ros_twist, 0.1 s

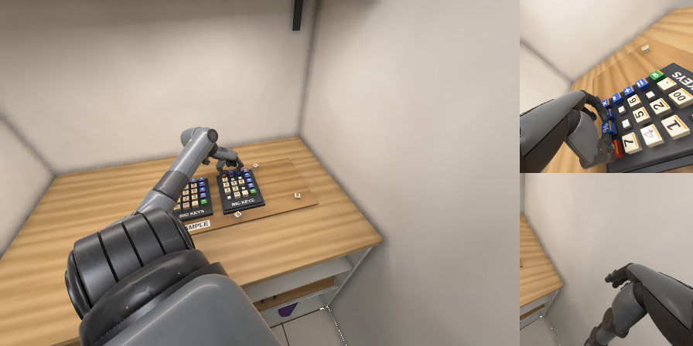R 449 -54 408, 0 1 -100, 100 -1 0, 96, tips 17 -13 122, 29 106 123, 6 107 125, -18 107 121. L 418 625 46, 3 0 -100, -98 20 -3, 9, tips 17 -29 106, 25 -64 109, 6 -45 64, -14 -43 56. Base. Head 50 42. Camera 104 64 607, 48 57 -67, 76 -65 0

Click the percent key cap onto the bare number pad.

right_twist: {linear: {x: 0.000, y: 0.000, z: 0.000}, angular: {x: 0.00, y: 0.00, z: 0.00}}
right_gripper: {position: 0.096}
right_thumb: {thumb_x: 0.000, thumb_y: 0.000, thumb_z: 0.000}
right_index: {index_x: 0.000, index_y: 0.000, index_z: 0.000}
right_middle: {middle_x: 0.000, middle_y: 0.000, middle_z: 0.000}
right_ring: {ring_x: 0.000, ring_y: 0.000, ring_z: 0.000}
left_twist: {linear: {x: 0.008, y: -0.005, z: 0.013}, angular: {x: 0.00, y: 0.00, z: 0.00}}
left_gripper: {position: 0.000}
left_thumb: {thumb_x: 0.013, thumb_y: -0.099, thumb_z: -0.037}
left_index: {index_x: -0.010, index_y: 0.087, index_z: -0.051}
left_middle: {middle_x: 0.000, middle_y: 0.000, middle_z: -0.020}
left_ring: {ring_x: 0.000, ring_y: 0.000, ring_z: -0.030}
cmd_vel: {linear: {x: 0.000, y: 0.000}, angular: {z: 0.00}}
head: {pan: 0.00, tilt: 0.00}
